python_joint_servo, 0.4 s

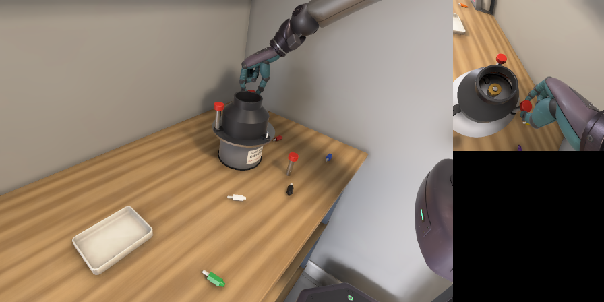R joints 22 37 3 85 40 38 -72, 634 -109 193, -1 1 -100, 90 43 -1, 10, tips 14 29 124, 16 64 125, 7 43 66, -10 41 58, -21 41 53. Torso joints 708. Base. Camera 307 546 483, 42 -70 -58, -82 -56 8
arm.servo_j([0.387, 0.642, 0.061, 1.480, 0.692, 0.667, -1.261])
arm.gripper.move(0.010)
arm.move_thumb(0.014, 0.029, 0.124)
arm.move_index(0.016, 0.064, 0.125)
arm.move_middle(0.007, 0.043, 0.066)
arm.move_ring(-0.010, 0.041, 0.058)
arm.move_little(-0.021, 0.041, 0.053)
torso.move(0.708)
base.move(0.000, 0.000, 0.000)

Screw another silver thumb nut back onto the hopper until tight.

arm.servo_j([-0.190, 0.606, -0.521, 1.639, 0.573, 0.360, -0.321])
arm.gripper.move(0.000)
arm.move_thumb(0.018, 0.047, 0.119)
arm.move_index(0.018, 0.048, 0.120)
arm.move_middle(0.007, 0.044, 0.064)
arm.move_ring(-0.010, 0.042, 0.057)
arm.move_little(-0.021, 0.042, 0.051)
torso.move(0.710)
